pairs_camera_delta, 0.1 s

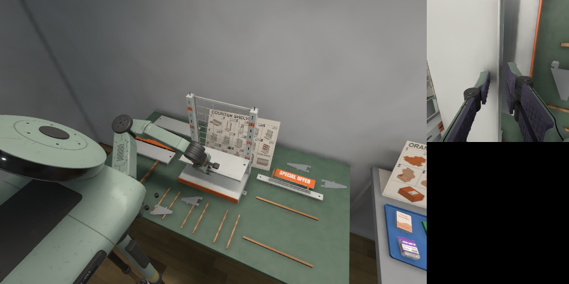R -28 138 1107, 20 39 90, -36 88 -31, 22. Base. Camera 1796, -2 -71 -70

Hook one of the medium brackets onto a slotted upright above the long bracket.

position x=-5 y=-8 z=-19
